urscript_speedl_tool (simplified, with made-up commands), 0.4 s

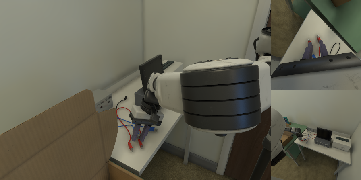R -9 468 507, -34 93 -14, -89 -37 -27, 24. Base. Camera 520, -2 46 89, 100 4 0

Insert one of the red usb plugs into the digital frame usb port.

speedl(in_tool([-0.019, -0.066, 0.025, 0.00, 0.08, 0.01]), a=5)
rq_move(217)
set_base([0.000, 0.000, 0.000])
